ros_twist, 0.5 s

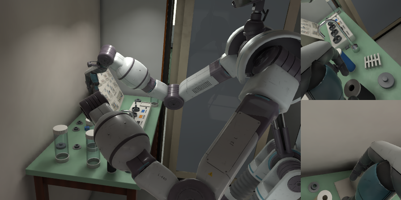R 847 -248 204, 1 -1 -100, 78 -63 2, 23, tips 21 28 153, 22 88 155, 9 54 93. L 601 158 114, 0 0 -100, 1 100 0, 30, tips 24 -23 135, 24 -93 137, 9 -54 93. Base. Camera 315 1028 663, 15 -93 -34, -98 -18 6

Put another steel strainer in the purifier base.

right_twist: {linear: {x: 0.119, y: 0.036, z: -0.164}, angular: {x: -0.02, y: 0.00, z: -0.51}}
right_gripper: {position: 0.023}
right_thumb: {thumb_x: 0.000, thumb_y: 0.000, thumb_z: 0.000}
right_index: {index_x: 0.000, index_y: 0.000, index_z: 0.000}
right_middle: {middle_x: 0.000, middle_y: 0.000, middle_z: 0.000}
left_twist: {linear: {x: 0.000, y: 0.000, z: 0.000}, angular: {x: 0.00, y: 0.00, z: 0.00}}
left_gripper: {position: 0.031}
left_thumb: {thumb_x: 0.000, thumb_y: 0.000, thumb_z: 0.000}
left_index: {index_x: 0.000, index_y: 0.000, index_z: 0.000}
left_middle: {middle_x: 0.000, middle_y: 0.000, middle_z: 0.000}
cmd_vel: {linear: {x: 0.000, y: 0.000}, angular: {z: 0.000}}
